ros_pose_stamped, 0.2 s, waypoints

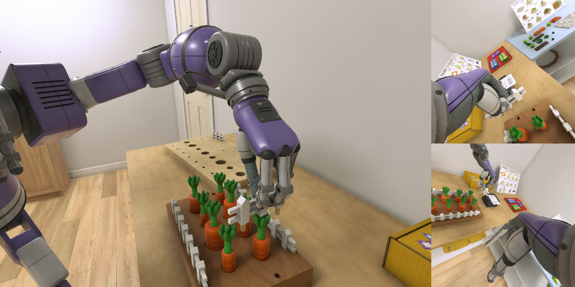R 355 16 282, 0 0 -100, 100 0 0, 96, tips 15 -12 123, 21 106 124, 4 106 125, -13 107 122. L 667 217 208, 0 0 -100, -83 56 0, 7, tips 15 -36 124, 24 -58 125, 6 -58 125, -11 -43 56. Base. Camera 781 -59 391, -53 78 -32, 84 55 -5
right_pose: {position: {x: 0.3551, y: 0.0156, z: 0.2823}, orientation: {x: 0.707, y: 0.707, z: 0.000, w: 0.001}}
right_gripper: {position: 0.0960}
right_thumb: {thumb_x: 0.0149, thumb_y: -0.0120, thumb_z: 0.1231}
right_index: {index_x: 0.0211, index_y: 0.1056, index_z: 0.1242}
right_middle: {middle_x: 0.0039, middle_y: 0.1063, middle_z: 0.1253}
right_ring: {ring_x: -0.0125, ring_y: 0.1067, ring_z: 0.1216}
left_pose: {position: {x: 0.6672, y: 0.2167, z: 0.2079}, orientation: {x: -0.471, y: 0.882, z: 0.001, w: 0.001}}
left_gripper: {position: 0.0066}
left_thumb: {thumb_x: 0.0149, thumb_y: -0.0363, thumb_z: 0.1239}
left_index: {index_x: 0.0241, index_y: -0.0577, index_z: 0.1253}
left_middle: {middle_x: 0.0060, middle_y: -0.0581, middle_z: 0.1252}
left_ring: {ring_x: -0.0107, ring_y: -0.0433, ring_z: 0.0556}
base: {forward: 0.0000, left: 0.0000, turn_left: 0.000}

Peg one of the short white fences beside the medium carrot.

right_pose: {position: {x: 0.3549, y: 0.0160, z: 0.2823}, orientation: {x: 0.707, y: 0.707, z: 0.000, w: 0.001}}
left_pose: {position: {x: 0.6709, y: 0.2105, z: 0.1679}, orientation: {x: -0.463, y: 0.886, z: 0.002, w: 0.000}}
left_gripper: {position: 0.0000}
left_thumb: {thumb_x: 0.0159, thumb_y: -0.0433, thumb_z: 0.1219}
left_index: {index_x: 0.0231, index_y: -0.0537, index_z: 0.1233}
left_middle: {middle_x: 0.0060, middle_y: -0.0541, middle_z: 0.1232}
left_ring: {ring_x: -0.0107, ring_y: -0.0434, ring_z: 0.0556}
base: {forward: -0.0001, left: -0.0001, turn_left: 0.000}
